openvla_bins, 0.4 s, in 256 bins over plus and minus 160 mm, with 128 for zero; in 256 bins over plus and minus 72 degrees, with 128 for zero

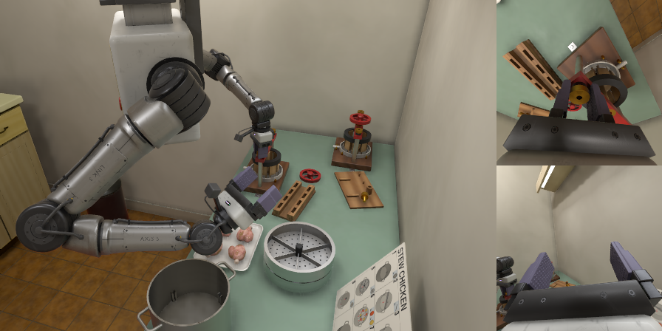R 30 43 857, 73 -67 14, 51 39 -77, 94. L 49 -51 1459, 0 84 54, -38 -50 78, 29. Base. Camera 1757, 0 -84 -54

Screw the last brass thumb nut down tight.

128 128 128 128 128 128 255 128 128 128 128 128 128 120 128 128 128
